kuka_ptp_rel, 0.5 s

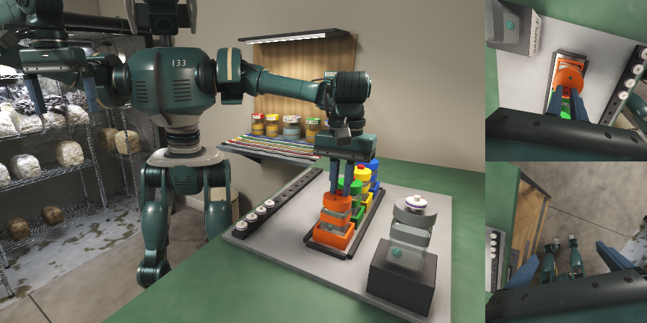R joints 114 37 -88 106 -67 100 -108, 395 -127 316, 0 0 -100, 0 -100 0, 110. L joints 50 71 -42 90 -102 98 -21, 443 469 135, 3 0 -100, -55 -83 -1, 15. Torso joints 441. Base. Camera 973 294 390, -94 -6 -34, -5 100 -3

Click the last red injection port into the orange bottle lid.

R: PTP_REL {A1 0.11, A2 0.71, A3 0.14, A4 0.87, A5 0.09, A6 -0.11, A7 0.21}
L: PTP_REL {A1 1.84, A2 0.74, A3 0.91, A4 1.57, A5 0.88, A6 2.78, A7 0.92}
L: GRIP(8.1)
